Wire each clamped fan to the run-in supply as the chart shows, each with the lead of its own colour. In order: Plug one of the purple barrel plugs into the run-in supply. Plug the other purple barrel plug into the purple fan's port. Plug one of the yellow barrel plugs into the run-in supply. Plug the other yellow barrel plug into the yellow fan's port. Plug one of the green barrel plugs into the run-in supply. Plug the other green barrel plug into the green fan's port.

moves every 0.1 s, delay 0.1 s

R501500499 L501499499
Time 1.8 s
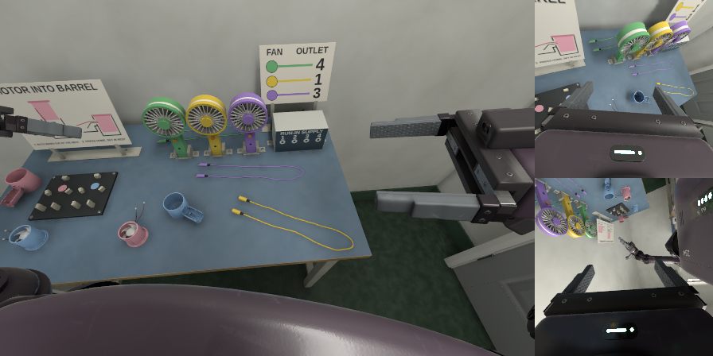C556 R531544290407529522474487404110e614590247 L399573332547573550588468464110e385508220

R501498499 L501497499
R501493498e500494500 L500493499e500494501
R501487498e499487499 L500487499e500487501
R500481498e500482499 L500481498e500481501
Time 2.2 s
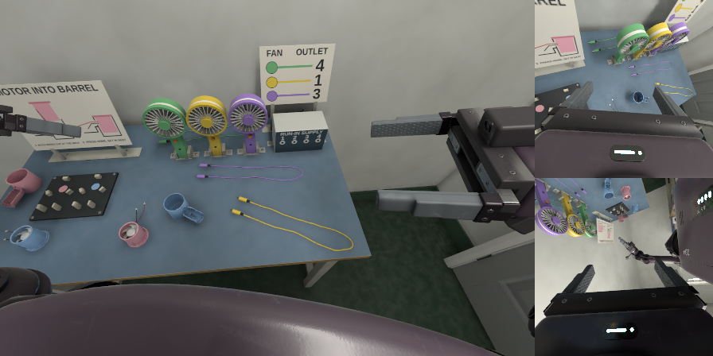C556 R532543290407529522474487404110e614590248 L399573332547573550588468464110e385509220

R500477498e501478502 L501476498e500479500
R501474499e502475504 L501473499e500479500
R501476499e501477502 L501476499e500479501
R501479499e500480499 L501479499e500479501
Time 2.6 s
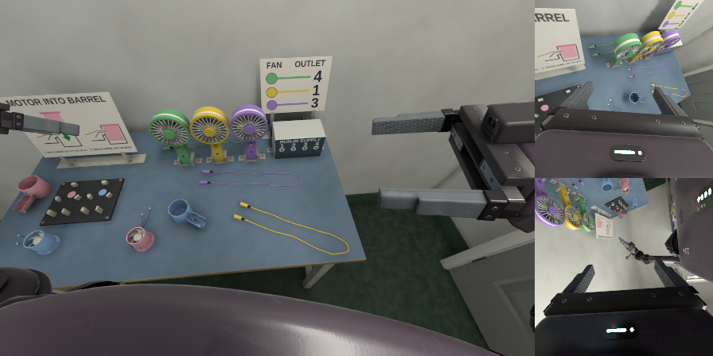C555 R531542290407529522474487404110e615589249 L399572332547573550588468464110e386508220

R501480499e500480499 L500480499e499480501
R501479499e500480499 L500479499e499480501
R500479498e500480499 L501478499e500479501
R500479498e500480500 L501478498e500480501
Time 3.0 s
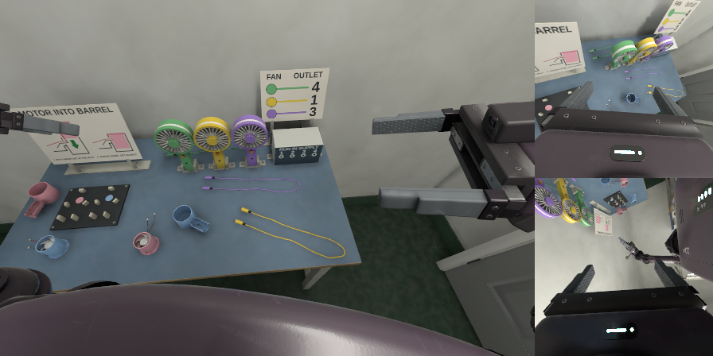C556 R531542290407529522474487404110e615590248 L399572332547573550588468464110e386509219

R501480498e500480500 L501479498e500480501
R501480499e500481499 L501480499e499480501
R501480499e500480499 L501480499e499480501
R501479499e500479500 L500479499e499480501
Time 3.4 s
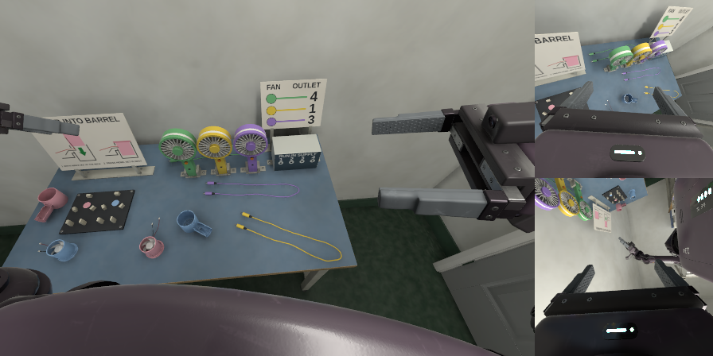C556 R531542290407529522474487404110e615590248 L399572332547573550588468464110e386509219

R501479498e500479500 L500478499e500479501
R501480498e500480500 L501479499e500480501
R501484498e498484498 L501483498e499482501
R501489499e497489496 L501489498e498485502
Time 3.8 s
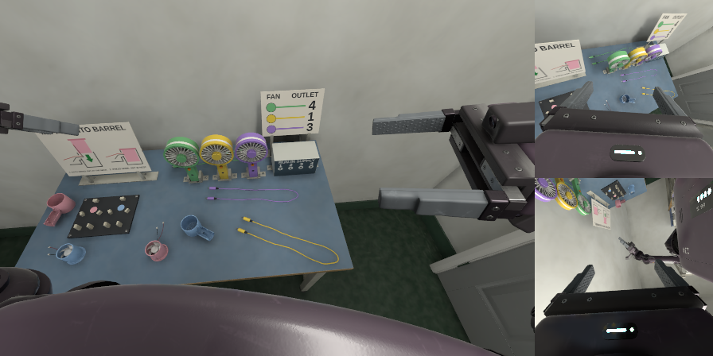C556 R532542290407529522474487404110e615590248 L399572332547573550588468464110e386509219

hold
hold
hold
hold
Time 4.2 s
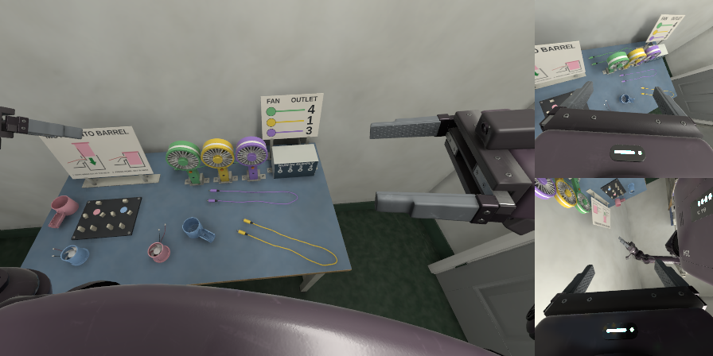C555 R531544290407529522474487404110e614590247 L399574332547573550588468464110e385509220

hold
B500500501
B498503509
B496508524
B493512540
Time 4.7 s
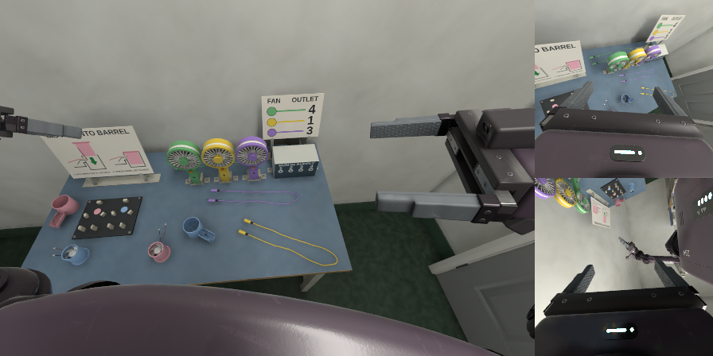C556 R531544290407529522474487404110e613590247 L399573332547573549588468464110e385508219

R495499497 B490516552
B488519562
B487521567
B487521569
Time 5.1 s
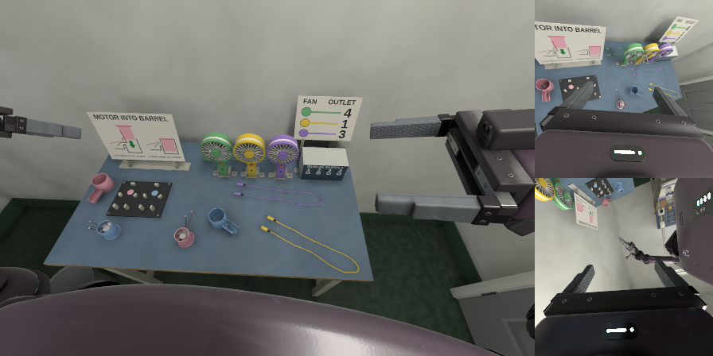C556 R531544289407529522474487404110e611590249 L399573331546573549588468464110e383508215

B487521567
B488519561
B490515551
B493511539
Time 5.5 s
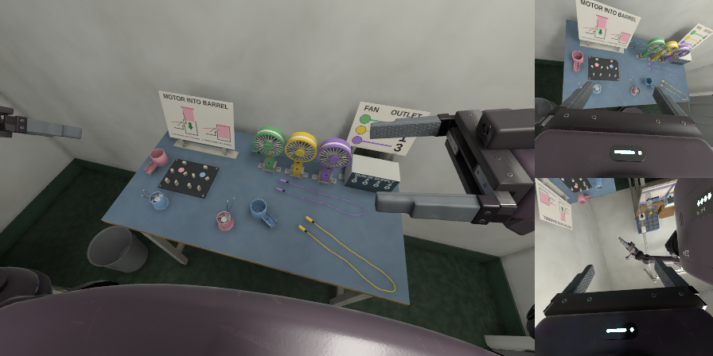C556 R531544289407529522474487404110e615590247 L399573332547573550588468464110e386509219

B496507525
hold
hold
hold
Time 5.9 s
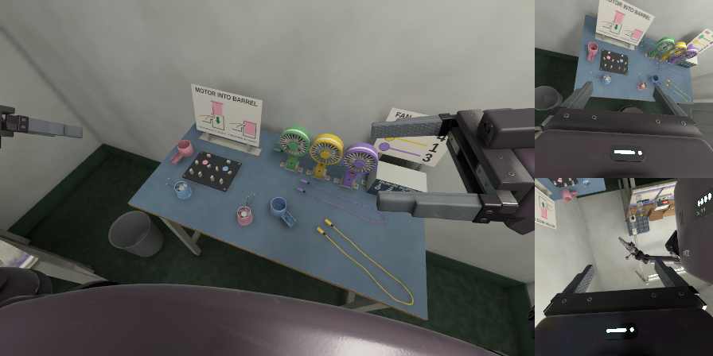C555 R532544290407529522474487404110e615590248 L400573332547573550588468464110e386509220

hold
hold
hold
L500499498
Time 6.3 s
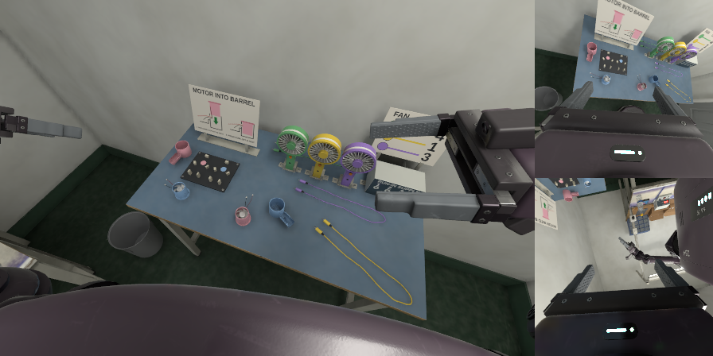C556 R531544290407529522474487404110e613590247 L399573332547573549588468464110e385508219

R501499500498500501500
R500499502496500502500
R498499504493501503500
R496498506490501503500
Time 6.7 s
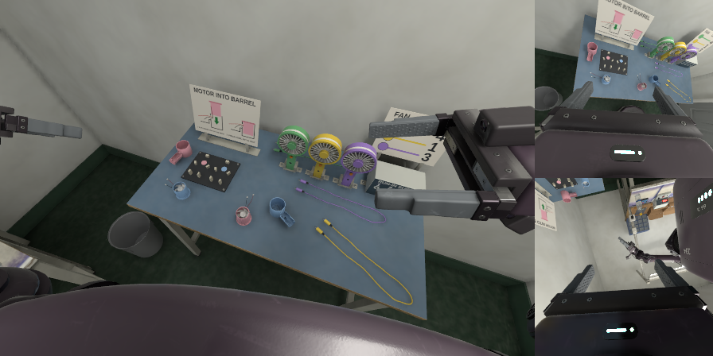C555 R531544290406529521474484405110e614590248 L399573332547573550588468464110e385509220

R494497507487501504500
R492498509484502505500
R490499511481502505500
R488500513479503505500
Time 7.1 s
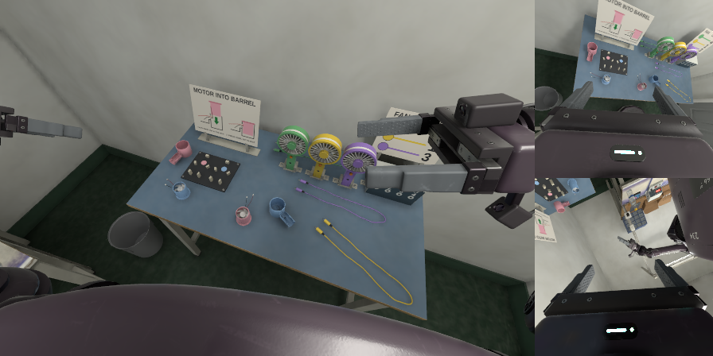C556 R528543294405527517474463411110e614589251 L399573332547573550588468464110e385508220

R486501515476503505500e498496511
R484504517473504505500e498494512
R483507520471505504500e498494513
R481511521469506503500e497494515
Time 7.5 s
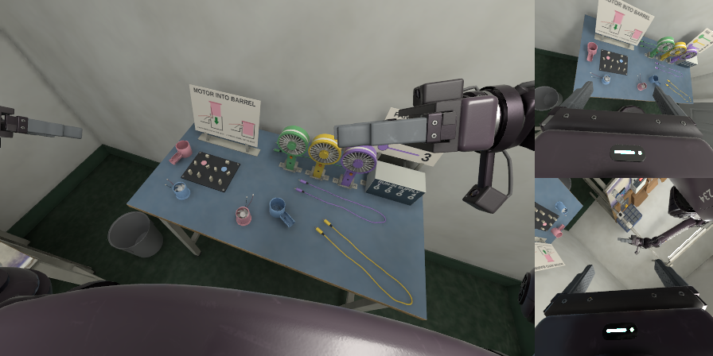C556 R522544301404525512474432432110e612587256 L399573332547573550588468464110e385509219

R479515522467506502500e496493515
R477519523465508501500e496492515
R476525524463509499500e496491515
R476531524462511498500e496490516
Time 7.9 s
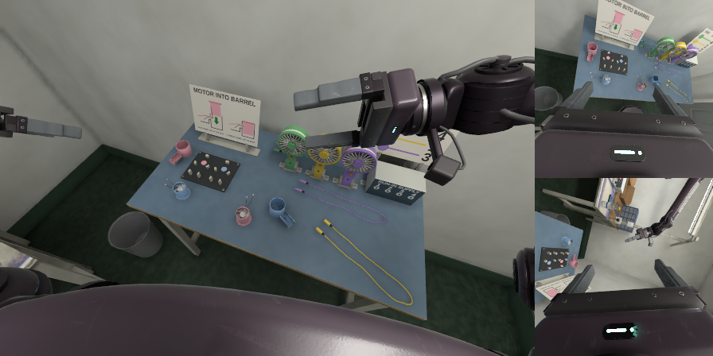C556 R512551312404527508472407476110e611584263 L399573332547573550588468464110e385508219

R477536524463513496500e496489515
R480542523463515494500e496488515
R483547523463516493500e496488514
R487552522464518492500e496488514
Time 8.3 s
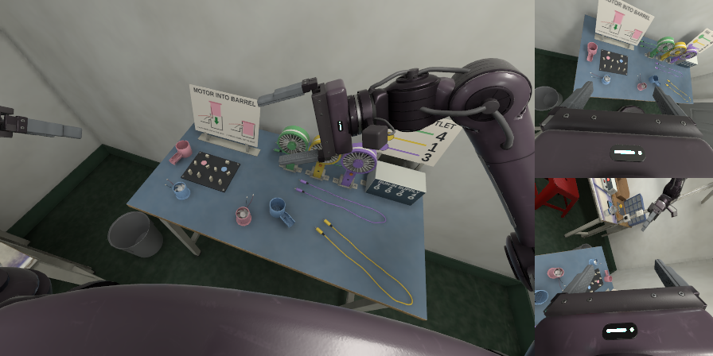C556 R501567323407537507468412536110e609579270 L399573331547573550588468464110e386508219

R491555521466520491500e496487513
R497558520469522490500e496487512
R504560519471523489500e496486512
R511560518473524488500e496487511
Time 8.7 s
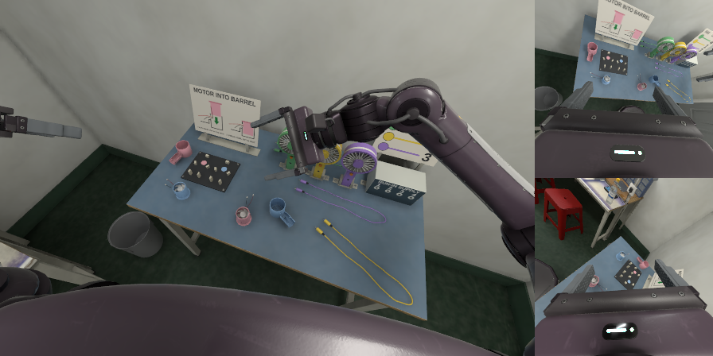C556 R497588331414551509475443578110e607573275 L399573331547573550588468464110e386508219

R517558517477525488500e496486511
R521555516480525489500e497486509
R526551516483525489500e496487509
R530547515485524489500e496488508
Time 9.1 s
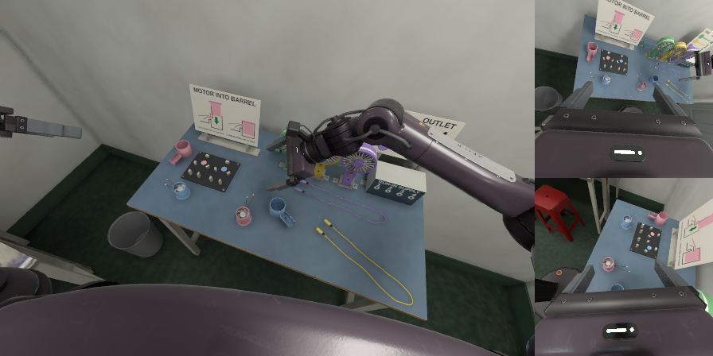C556 R503617341431571515505484599110e606568280 L399573331547573550588468464110e386508219

R533542513488523490500e497489507
R534536512491521491500e497490506
R533531511493519492500e497492505
R531525510495517493500e497492505
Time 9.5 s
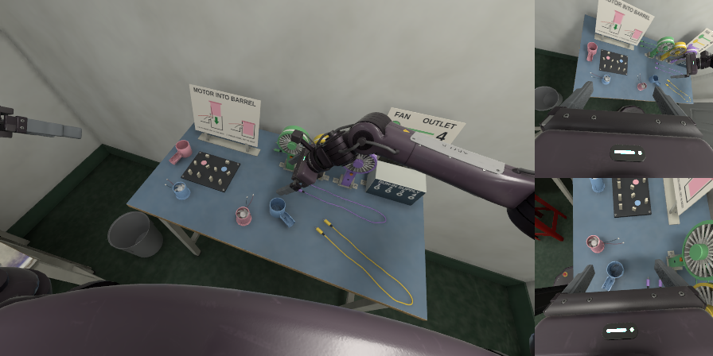C556 R517636347449584521538500592110e605563282 L399573331547573550588468464110e386508219

R528520508496515494500e497493505
R523514506497512495500e497494504
R518510504499509496500e498495503
R512506502500506497500
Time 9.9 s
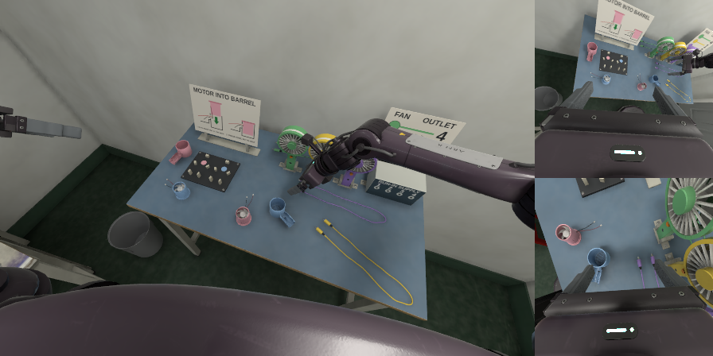C556 R529646352463589525558501581110e604560284 L399573331547573550588468464110e386508219

R507503500
hold
hold
hold
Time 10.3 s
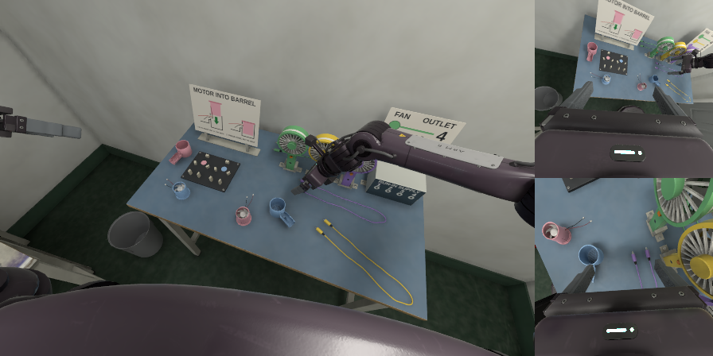C556 R532648353467590527563500578110e605559284 L399573331547573550588468464110e386508219

hold
hold
R501499498
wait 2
R501499499
hold
R501499499500500500460
R504501501500500500460
R507504505500500500460
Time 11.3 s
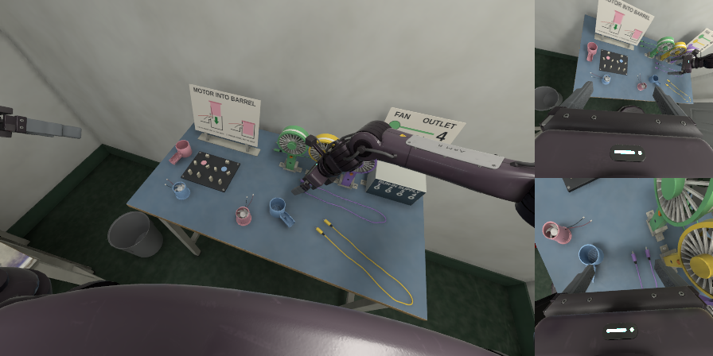C556 R532648353467590527562500578110e605559284 L399573331547573550588468464110e386508219

R509514509500500500460
R509524512500500500460
R506529510500500500460
R501528508500501501464
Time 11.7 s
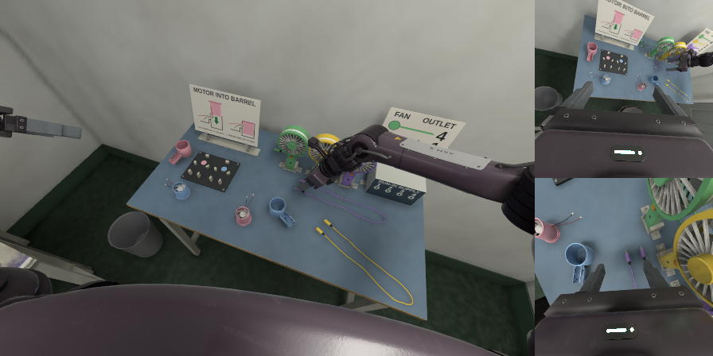C556 R535656357467590527562500578070e602562285 L399573331547573550588468464110e386508219

R499522504
R499514501500500500500 L501499498
R500506500
R501503499
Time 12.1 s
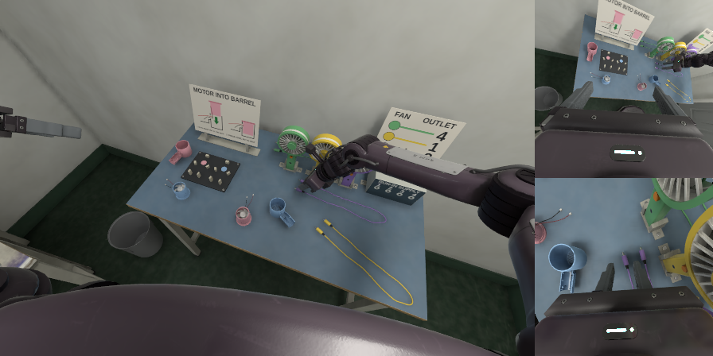C556 R535664359466590526563501578034e598567286 L399573331547573550588468464110e386508219

hold
R501501499
R501500499
hold
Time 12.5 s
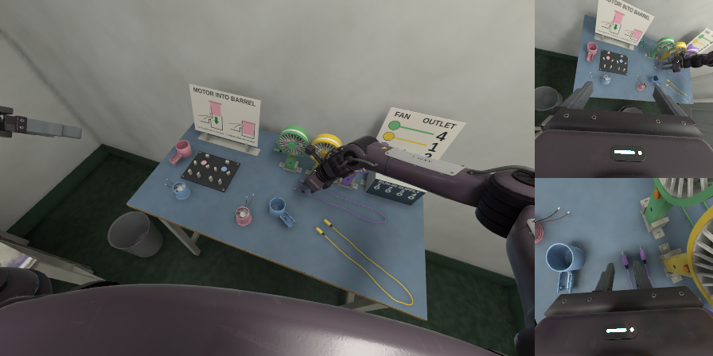C556 R535665359466590526563501578034e597567286 L399573331547573550588468464110e386508219

hold
R500501499e496498503
R500505500
R499511501
R498518501501500500500
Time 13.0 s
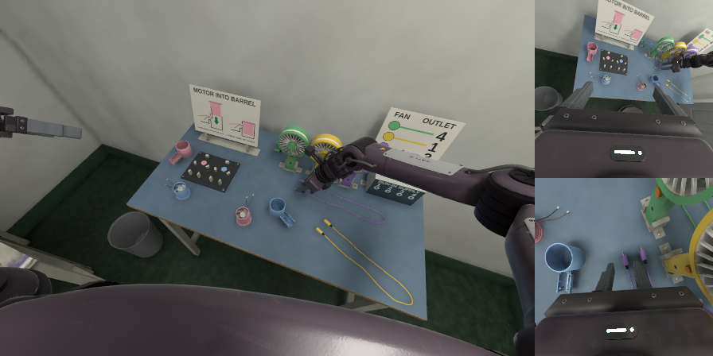C556 R535666360467590527563500578034e596567287 L399573331547573550588468464110e386508219

R498520502
R497521501
R498516501
R499510500
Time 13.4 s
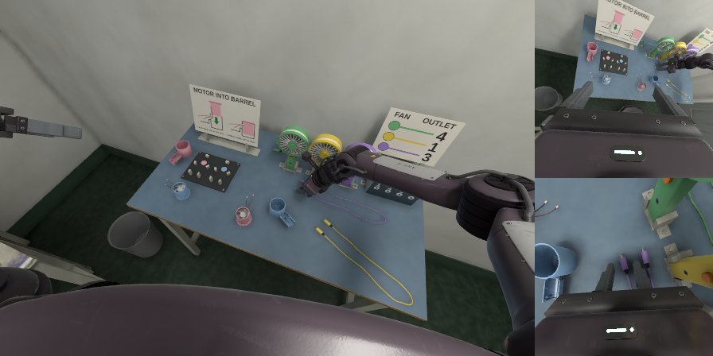C556 R533675361467590527563500578034e592573288 L399573331547573550588468464110e386508219

R500505500
R500503499
hold
hold
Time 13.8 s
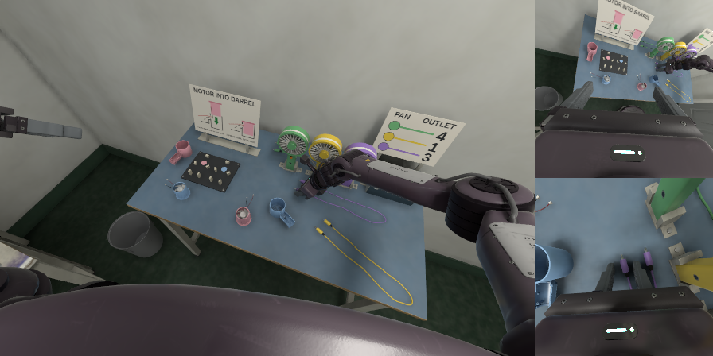C556 R533679361467590527563500578034e589575288 L399573331547573550588468464110e386508219

R501499499500500500466
hold
hold
hold
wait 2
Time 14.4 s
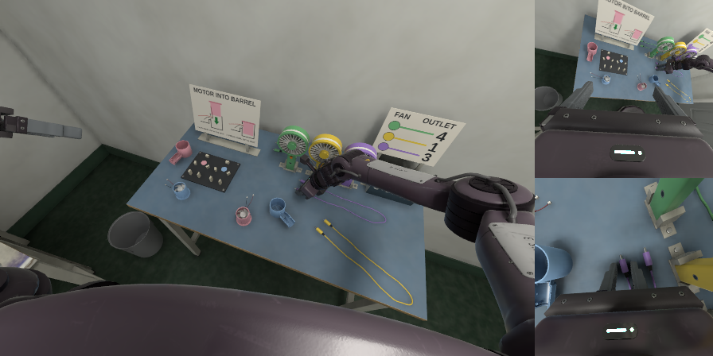C556 R533679361467590527563500578017e589575288 L399573331547573550588468464110e386508219

hold
hold
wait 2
R500496497
R499492495
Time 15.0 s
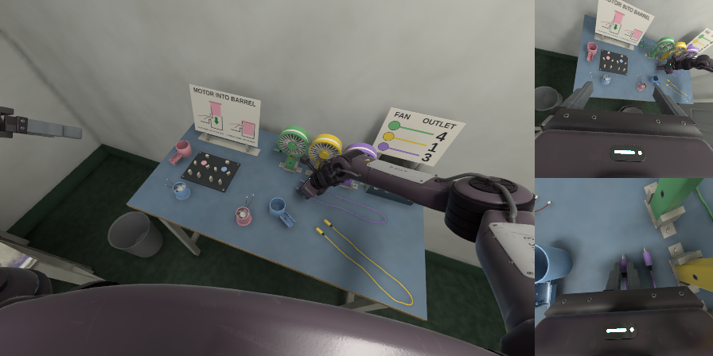C556 R533679361467590527563500578010e589575288 L399573331547573550588468464110e386508219

R499483491
R500474485500501500500
R507465478500506499500e528481491
R515460472499512498500e533479485
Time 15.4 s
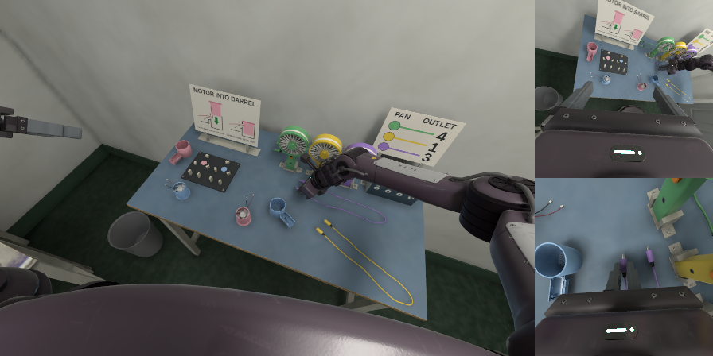C556 R532674358467590527563500578010e595571286 L399573331547573549588468464110e386508218

R527464469498516498500e534482479
R537472470498518498500e534484474
R545483472499520498500
R549490475499521498500
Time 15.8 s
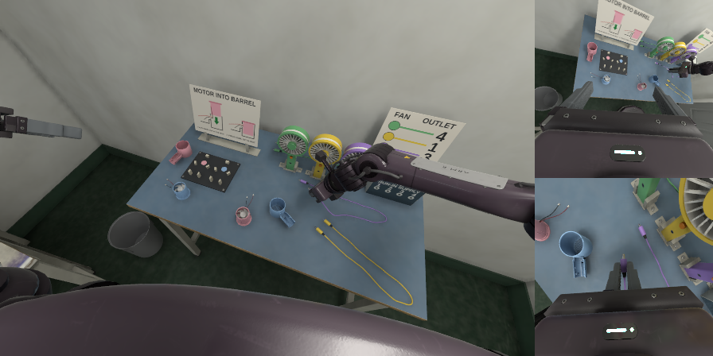C556 R541658347475592532577499564010e611563277 L399573331547573550588468464110e386509219

R551496477499522498500
R552499478500522498500
R552500479501522499500e519493468
R552500478501523500500e517492467
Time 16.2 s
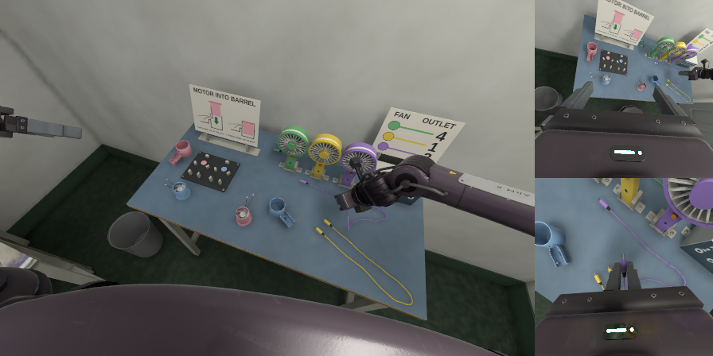C556 R562654337489592537593496536010e622560262 L399573331547573550588468464110e385509219

R552500480502522500500e514493467
R553502481502521501500e511493468
R555505487502521501500e509494472
R554509494502519501500e505497480
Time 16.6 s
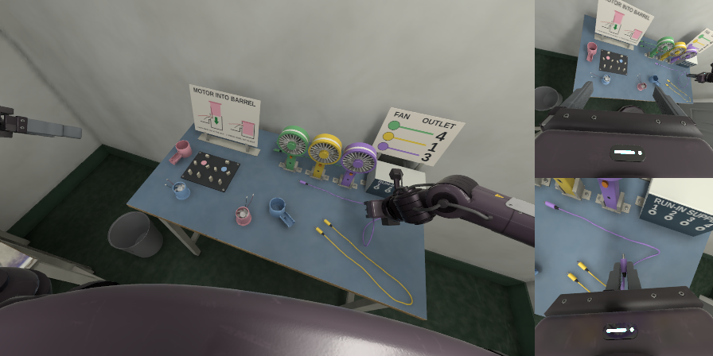C556 R588654327504592540600496499010e629556247 L399573331547573550588468464110e385509219

R552515506502517501500e502501493
R547519518502515501500e498505508
R534520525502512502500
R523518526501508501500
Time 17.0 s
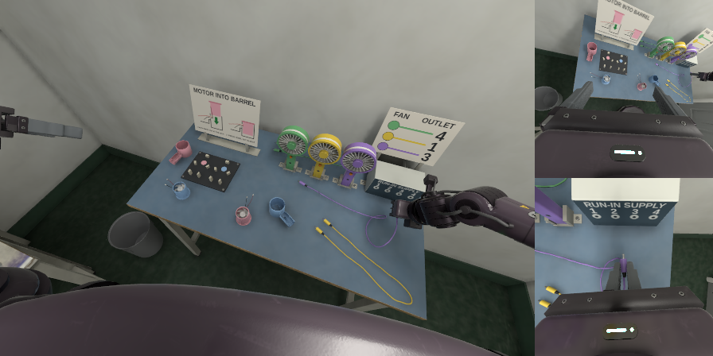C555 R610661330513591540596499472010e630557244 L399573332547573550588468464110e385509220

R512512520501504500500
R506507512
R503503506
R502501503500500500500
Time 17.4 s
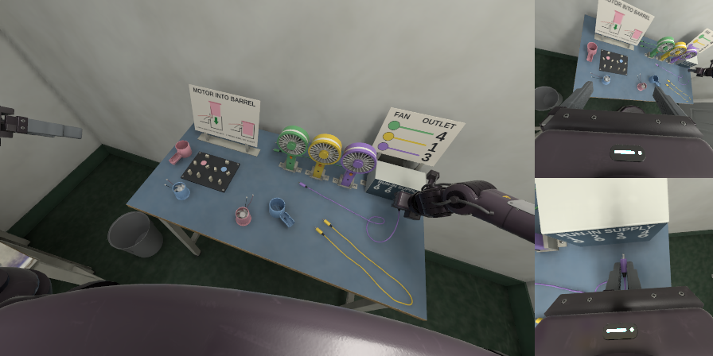C556 R617667338515590540594500465010e627561250 L399573331547573549588468464110e385508219

hold
hold
hold
hold
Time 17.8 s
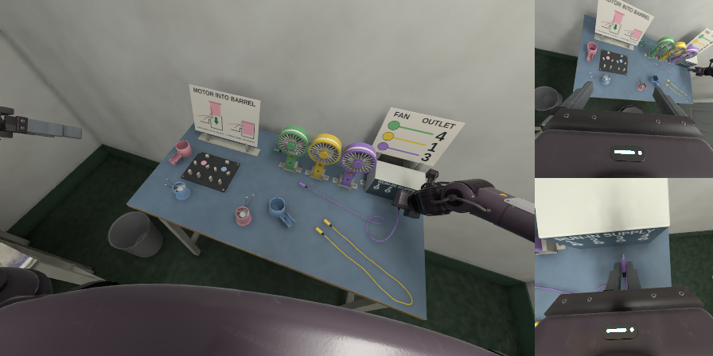C556 R618668340515590540594500465010e626562252 L399573331547573550588468464110e385509219

R501499505
R502499510
R503499512
R504500511
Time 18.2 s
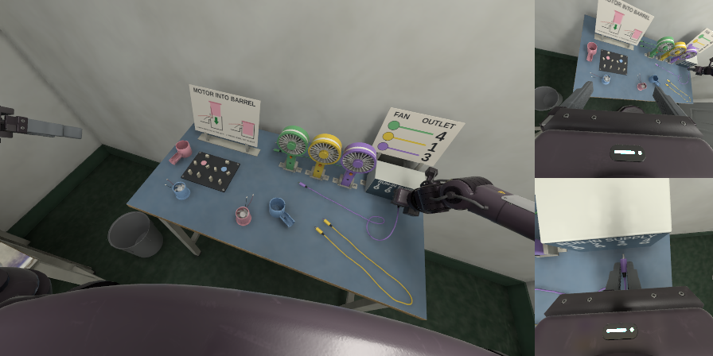C556 R618668342515590540594500465010e625562254 L399573331547573550588468464110e385509219

R504500509
R503499506
R503498507
R504498509
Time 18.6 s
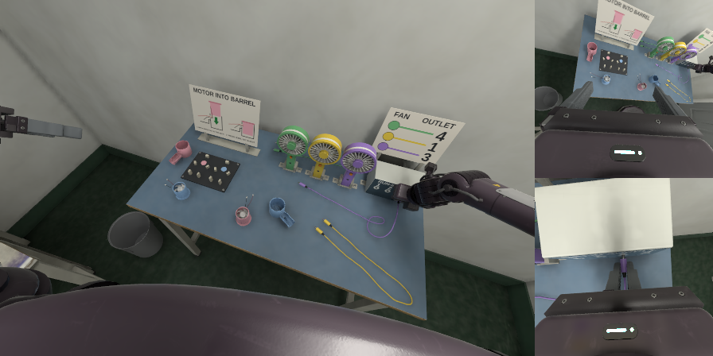C556 R619668346515591540594500465010e624563257 L399573331547573550588468464110e385509219

R504498510
R505498512
R504498511
R505498512
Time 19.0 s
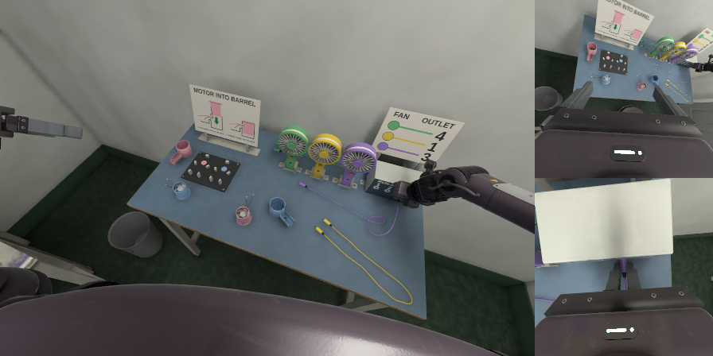C555 R620668348514591538594500465010e623564260 L399573332547573550588468464110e385509220

hold
hold
hold
R503498507
R501498503
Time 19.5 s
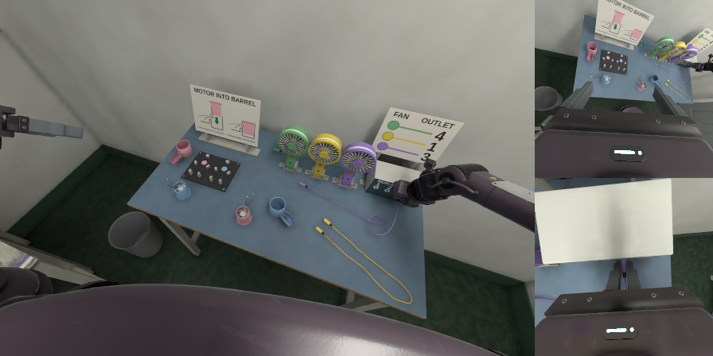C555 R621668349514592537594500466010e623564261 L399573332547573550588468464110e386509221

R500499500
R499499498
R499499498
hold
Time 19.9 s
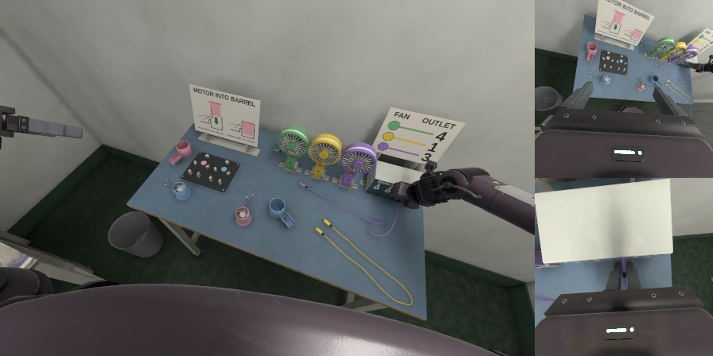C556 R620668347515591540594500465010e623563257 L399573332547573549588468464110e385509220

hold
hold
R499499498500500500515
hold
hold
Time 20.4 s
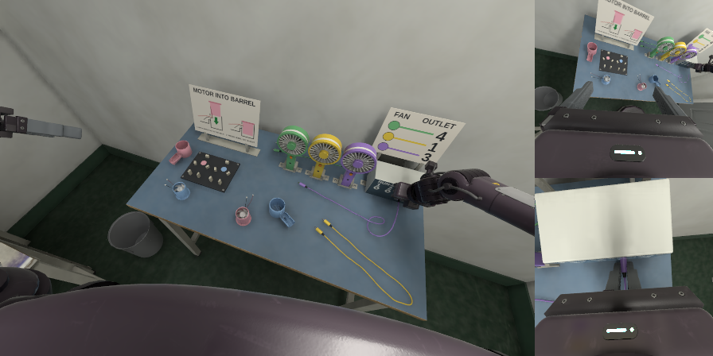C556 R620668347515590540594500465010e624563257 L399573331547573550588468464110e385508219

hold
hold
R500499499
R500498499
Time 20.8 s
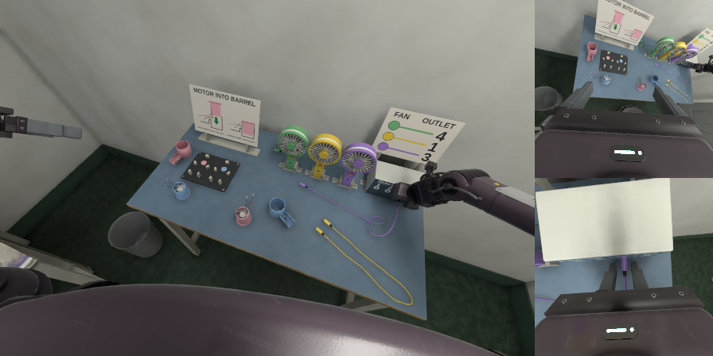C556 R620668347515590540594500465025e624563257 L399573331547573550588468464110e385509219

R498492495
R494485490e506490492
R484476487500497500500e508486489
R472470486500494500500
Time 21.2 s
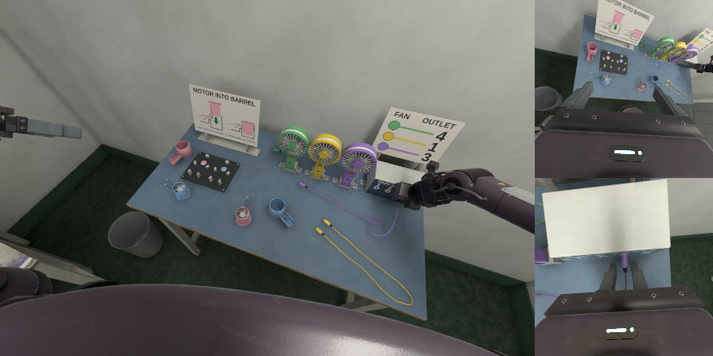C556 R618664345515590540594500465025e625561254 L399573331547573549588468464110e385508219

R458473492501490500500
R447480501501486499500
R442487510502482499500
R441493515502480500508e491502522
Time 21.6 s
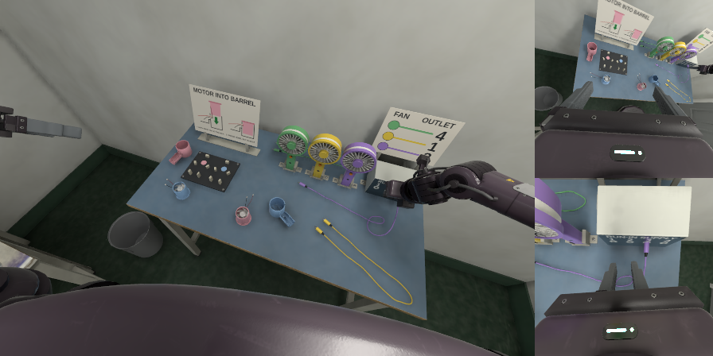C555 R601653342509590543598500479025e627558253 L399573332547573550588468464110e385509220

R442497516503479501500e489502524
R443498516504479501500e488504523
R443500516505479502500e486507523
R443501517506479502500e484509523
